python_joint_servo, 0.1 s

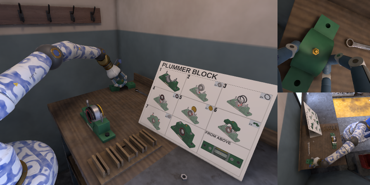R joints -28 68 -28 40 2 51 142, 791 148 894, 49 -25 -84, -49 -87 -3, 39, tips 0 -56 146, 6 12 141, -7 11 141. Torso joints 497. Base. Camera 51 -475 1292, 75 50 -43, 56 -83 1
arm.servo_j([-0.493, 1.189, -0.494, 0.705, 0.038, 0.885, 2.471])
arm.gripper.move(0.039)
arm.move_thumb(0.000, -0.056, 0.146)
arm.move_index(0.006, 0.012, 0.141)
arm.move_middle(-0.007, 0.011, 0.141)
torso.move(0.497)
base.move(0.000, 0.000, 0.000)

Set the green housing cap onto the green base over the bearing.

arm.servo_j([-0.496, 1.187, -0.495, 0.707, 0.037, 0.885, 2.472])
arm.gripper.move(0.024)
arm.move_thumb(0.000, -0.024, 0.141)
arm.move_index(0.000, -0.010, 0.132)
arm.move_middle(0.001, -0.009, 0.132)
